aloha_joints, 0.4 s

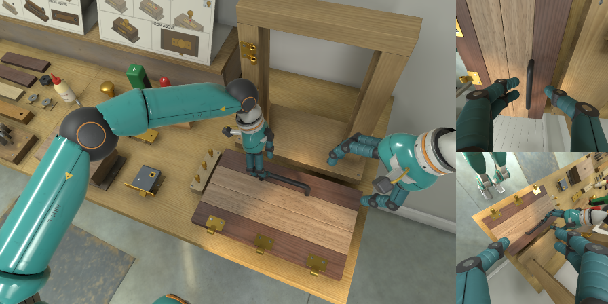R joints 98 79 -43 89 123 -99 -16, 480 -234 1174, 2 50 -87, 47 76 45, 73, tips 0 -46 146, 12 44 146, -12 44 146. L joints 129 26 -119 59 -32 63 39, 571 -44 959, -5 -25 -97, 100 0 -6, 40, tips 0 29 145, 12 -28 146, -12 -28 146. Torso joints 445. Base. Camera 179 -178 1714, 44 27 -86, 38 -92 -10
[2.247, 0.456, -2.069, 1.032, -0.563, 1.093, 0.680, 0.32, 0.000, 0.029, 0.145, 0.012, -0.028, 0.146, -0.012, -0.028, 0.146, 1.708, 1.370, -0.749, 1.545, 2.147, -1.732, -0.277, 0.58, 0.000, -0.046, 0.146, 0.012, 0.044, 0.146, -0.012, 0.044, 0.146, 0.445, 0.000, 0.000, 0.000]

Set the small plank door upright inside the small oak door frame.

[2.231, 0.444, -2.073, 1.054, -0.573, 1.052, 0.695, 0.26, 0.000, 0.026, 0.145, 0.012, -0.025, 0.146, -0.012, -0.025, 0.146, 1.707, 1.371, -0.749, 1.545, 2.146, -1.732, -0.278, 0.58, 0.000, -0.046, 0.146, 0.012, 0.045, 0.146, -0.012, 0.045, 0.146, 0.445, 0.000, 0.000, 0.000]
